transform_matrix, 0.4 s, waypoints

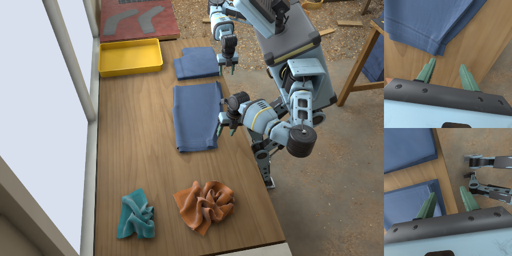R 319 -115 85, -2 0 -100, -100 -7 2, 55. L 388 339 90, 21 2 -98, -96 -16 -21, 55. Base. Camera 604 1267 1198, -4 -66 -75, -100 6 0
right matrix: 0.073 -0.997 -0.019 0.319 -0.997 -0.073 0.001 -0.115 -0.003 0.019 -1.000 0.085; gripper: 0.055
left matrix: 0.164 -0.965 0.205 0.388 -0.986 -0.162 0.024 0.339 0.010 -0.207 -0.978 0.090; gripper: 0.055
base: 0.000 0.000 0.000

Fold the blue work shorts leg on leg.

right matrix: 0.011 -1.000 -0.019 0.322 -1.000 -0.011 0.002 -0.113 -0.002 0.019 -1.000 0.085; gripper: 0.051
left matrix: 0.103 -0.975 0.200 0.393 -0.995 -0.100 0.024 0.339 -0.003 -0.201 -0.980 0.089; gripper: 0.049
